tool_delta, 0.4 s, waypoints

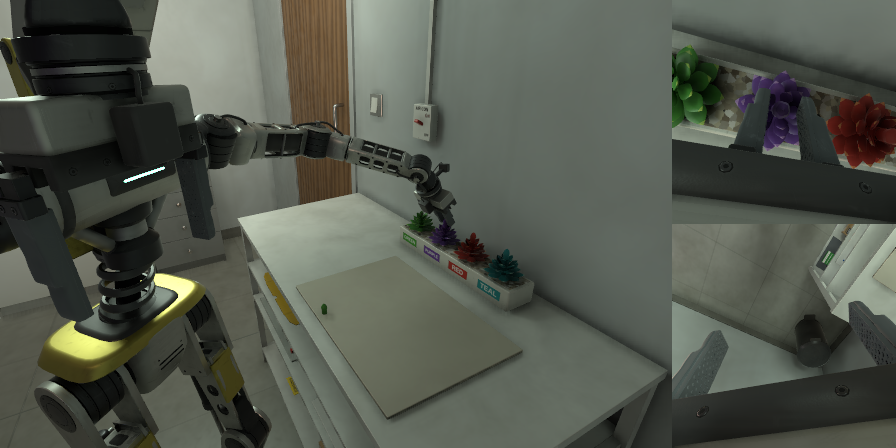R -152 132 247, 0 100 0, 38 0 92, 110. L 307 448 989, 48 84 26, 48 0 -88, 26. Base. Camera 583, -2 41 91, 100 5 0

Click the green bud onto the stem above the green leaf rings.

R500500500 L508500486500500500500 B500500500
